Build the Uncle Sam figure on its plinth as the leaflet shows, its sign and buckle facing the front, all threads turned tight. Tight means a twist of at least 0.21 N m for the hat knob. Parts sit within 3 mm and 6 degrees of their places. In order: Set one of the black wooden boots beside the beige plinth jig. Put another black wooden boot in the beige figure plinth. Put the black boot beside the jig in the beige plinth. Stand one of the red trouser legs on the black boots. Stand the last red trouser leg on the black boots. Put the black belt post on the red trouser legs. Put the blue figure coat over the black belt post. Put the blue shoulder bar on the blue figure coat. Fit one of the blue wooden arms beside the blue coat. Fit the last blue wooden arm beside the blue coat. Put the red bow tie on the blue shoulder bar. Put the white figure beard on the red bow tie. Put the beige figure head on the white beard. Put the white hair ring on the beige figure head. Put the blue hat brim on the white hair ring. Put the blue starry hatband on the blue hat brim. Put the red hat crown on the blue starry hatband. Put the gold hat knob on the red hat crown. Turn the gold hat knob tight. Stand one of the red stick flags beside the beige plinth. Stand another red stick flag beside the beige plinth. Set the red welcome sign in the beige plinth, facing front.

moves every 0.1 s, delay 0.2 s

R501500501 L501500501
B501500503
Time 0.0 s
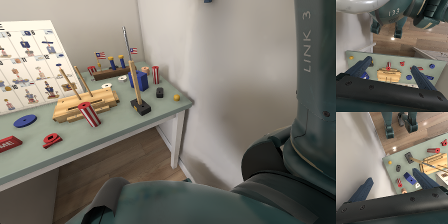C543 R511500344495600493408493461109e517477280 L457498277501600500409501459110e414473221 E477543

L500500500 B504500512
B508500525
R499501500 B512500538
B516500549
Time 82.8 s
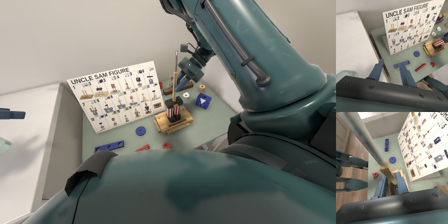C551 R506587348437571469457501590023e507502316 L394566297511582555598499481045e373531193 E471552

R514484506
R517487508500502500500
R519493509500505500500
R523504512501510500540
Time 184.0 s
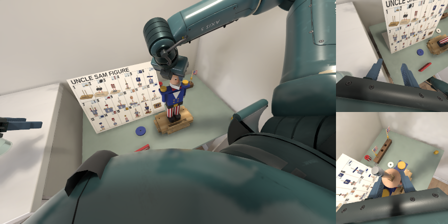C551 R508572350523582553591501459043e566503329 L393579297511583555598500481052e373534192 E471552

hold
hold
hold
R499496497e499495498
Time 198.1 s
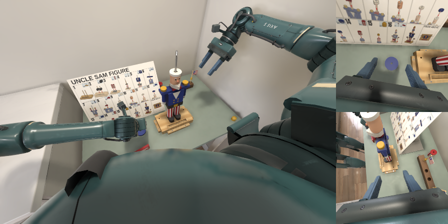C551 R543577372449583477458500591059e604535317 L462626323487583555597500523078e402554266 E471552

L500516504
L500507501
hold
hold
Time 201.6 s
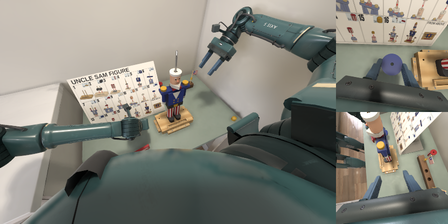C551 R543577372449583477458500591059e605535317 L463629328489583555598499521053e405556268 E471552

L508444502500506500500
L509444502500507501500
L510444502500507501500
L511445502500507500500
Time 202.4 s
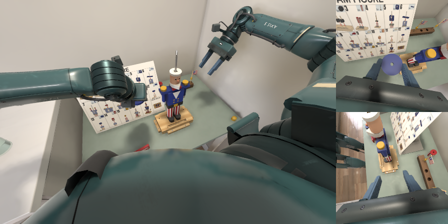C551 R543577372449583477458499591059e604535317 L471582329499583556600500502053e403529268 E471552

L522450504500511500500
L525452504500512500500
L529455504501514500500
L532460504501516500500
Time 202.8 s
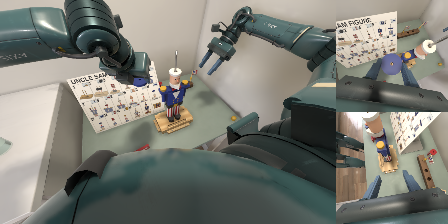C551 R543577372449583477458500591059e604535317 L478560331507583556599500488053e406518268 E471552

L537468505500517500500
L541477506500518500500
L542488510500517500500
L538497513501514500500
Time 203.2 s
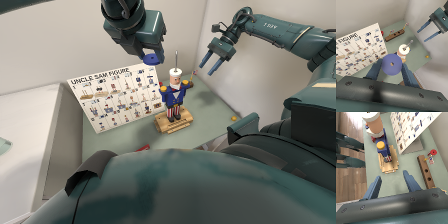C551 R543577372449583477458500591059e605535317 L492543333519583553594500466053e415512271 E471552

L527502514501508499500
L515503512
L506503509
L503502505500500500500
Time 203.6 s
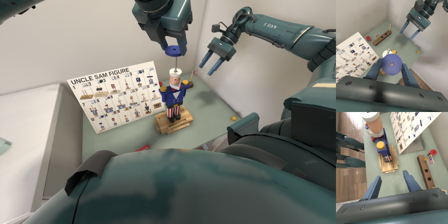C551 R543577372449583477458500591059e604535317 L507540338529582549586500448053e426513276 E471552

hold
hold
L500500500
hold
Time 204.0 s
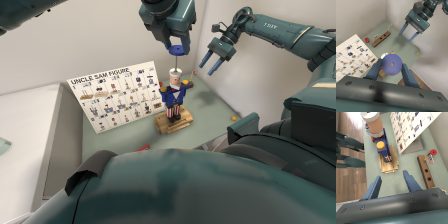C551 R543577372449583477458499591059e604535317 L509541340530582549586500448053e429514277 E471552

hold
L500500509
L499501517499500500500
L499504521
L499505520499500500500
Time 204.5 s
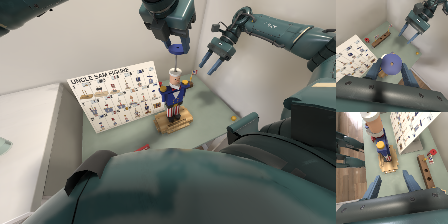C551 R543577372449583477458499591059e605535317 L509541343530582549586500448053e429514278 E471552

L500506513
L500507506
L500508501
L500507500
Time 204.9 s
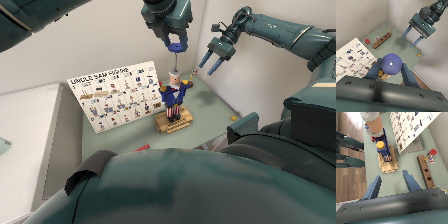C551 R543577372449583477458500591059e604535317 L508543349530583547586499448053e433516279 E471552

L500505500
hold
hold
hold
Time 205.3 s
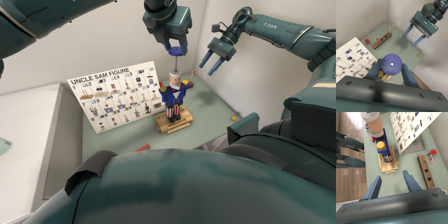C551 R543577372449583477458499591059e604535317 L508546349530583548586499448053e433517279 E471552

L500508500
L500517500
L500526500500500501500
L500530500
L500529500
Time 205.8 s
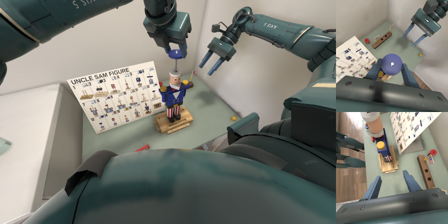C551 R543577372449583477458499591059e604535317 L508549349530583548586499448053e432519280 E471552

L500524500
L499517500
L500512500
hold
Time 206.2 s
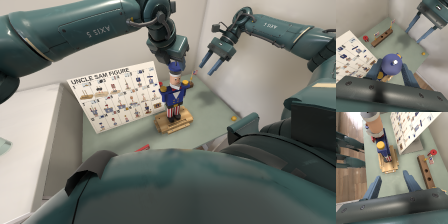C551 R543577372449583477458500591059e604535317 L509561349529583548586500448053e431524281 E471552

L500501500
hold
hold
hold
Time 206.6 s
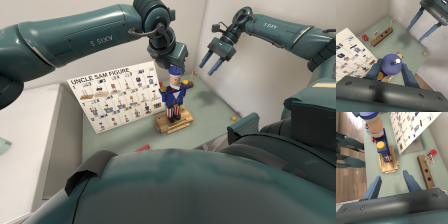C551 R543577372449583477458499591059e604535317 L508564349529583548586500448053e430526281 E471552

L500500500499500500512
hold
L500500500500500500500
hold
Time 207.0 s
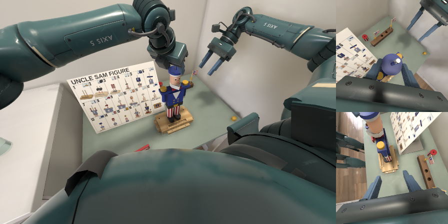C551 R543577372449583477458499591059e604535317 L508564349529583547586500448057e431526281 E471552

L499498499
L497492495
L495485491
L493481489
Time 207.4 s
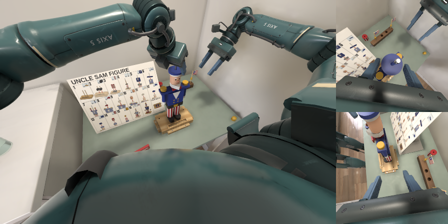C551 R543577372449583477458500591059e604535317 L508563349529583547586500448065e430525281 E471552

L492482488500501500500
L491491487500505500500
L489500485501511500500
L486511482501518499500
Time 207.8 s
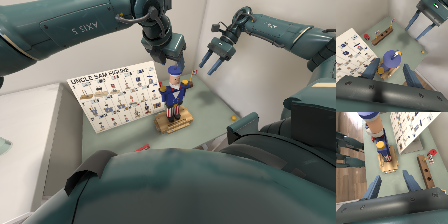C551 R543577372449583477458499591059e604535317 L506557345529583547585500448065e426522279 E471552

L484517480501523499500
L484522479500526499500
L484524479500527499500
L483525479500527499500
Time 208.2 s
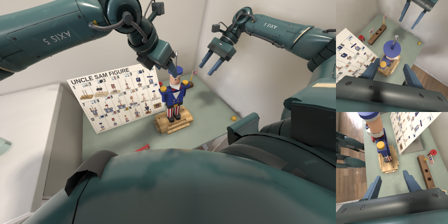C551 R543577372449583477458499591059e604535317 L500560338540582541571500430065e415527276 E471552

L483526479501527498500
L482526478501527498500
L482526478500527499500
L481525478500527499500
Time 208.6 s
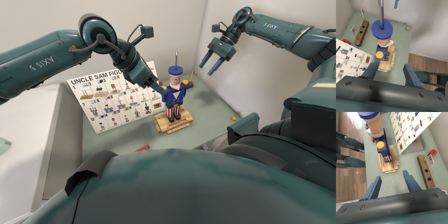C551 R543577372449583477458499591059e605535317 L493570329554581523539500408065e405540271 E471552

L481525478500527499500
L481525478500527498500
L481525478499527498500
L480525478499527499500
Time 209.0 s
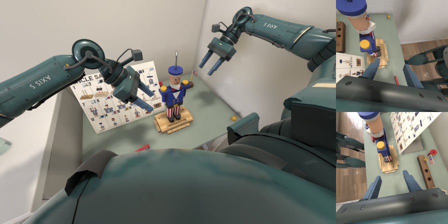C551 R543577372449583477458499591059e604535317 L486580319561579501502500400065e400550266 E471552

L479525478500527499500
L478525478499527499500
L478525478499527499500
L478524478499526499500
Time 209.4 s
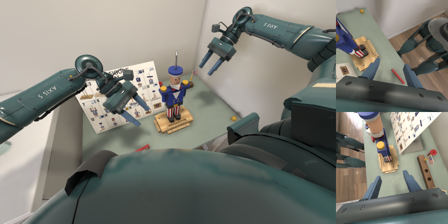C551 R543577372449583477458499591059e604535317 L477591310559578477464500407065e399557263 E471552

L478524478499526499500
L477524479498527499500
L477524479498527499500e503504501
L477523479498527499500e501495503
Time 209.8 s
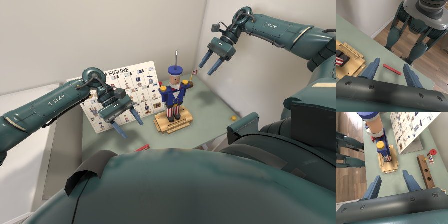C551 R543577372449583477458499591059e604535317 L468601301548576456432500427065e400561262 E471552

L476523479499527499500e500488505
L476523480498527499500e501485506
L476523480498527499500e503484508
L476523481498527500500e504487507
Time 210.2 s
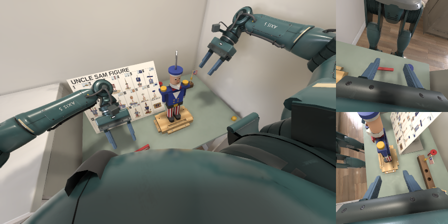C551 R543577372449583477458499591059e604535317 L459611291528574439409500458065e400560263 E471552

L476523481499527500500e504494505
L476524481499527500500e503502502
L477525482499526500500e503498503
L479525484498523500500e504497504
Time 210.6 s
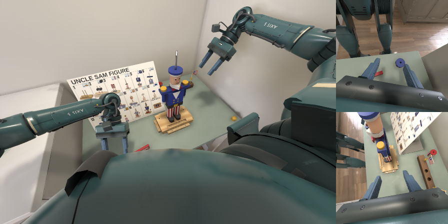C551 R543577372449583477458499591059e604535317 L448621283503572431400500496065e402556266 E471552

L483524486499518501500e503501502
R500500500 L490523490e502508499
L495518494500503500500
L498510498
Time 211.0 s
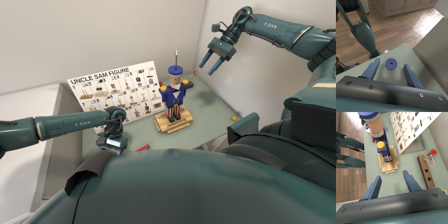C551 R543577372449583477458500591059e604535317 L440631276480571432404500529065e403556267 E471552

hold
hold
L500506497
L500512495
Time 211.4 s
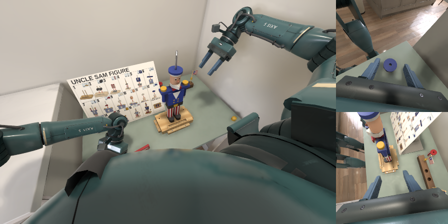C551 R543577372449583477458499591059e604535317 L438636274478571433405500532065e403558266 E471552

L500515495
L500514496
L499512497
L499509498
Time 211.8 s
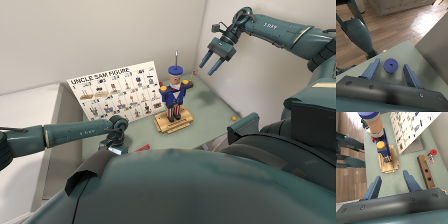C551 R543577372449583477458500591059e605535317 L438640273478571433405500531065e404561266 E471552

L500507498
L500505498
hold
hold
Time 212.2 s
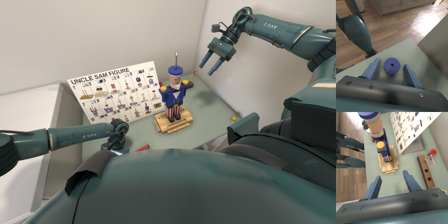C551 R543577372449583477458499591059e605535317 L438644272478571433405500531065e404563266 E471552

L500500500500500500460
L500500500500500500460
L500500500500500500460
L500500500500500500460
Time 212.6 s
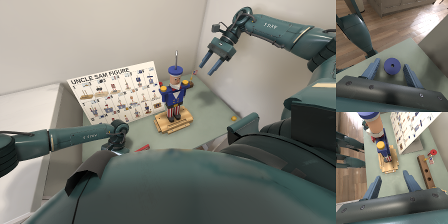C551 R543577372449583477458499591059e604535317 L438645271478571433405500531061e404563265 E471552

L500500500500500500460
L500500501500500500490
L500500501500500500490
L500500500500500500490
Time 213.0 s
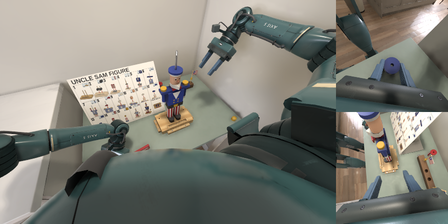C551 R543577372449583477458499591059e604535317 L438645271478571433405500531039e404563265 E471552

hold
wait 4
L500492500
L501482502500499500500
L506474506500495500500
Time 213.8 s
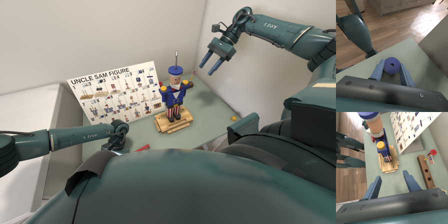C551 R543577372449583477458499591059e604535317 L438645271478571433405500531039e404563265 E471552

L511471511499489500500
L516468516499484500500
L519466519500480500500
L521466520500479500500
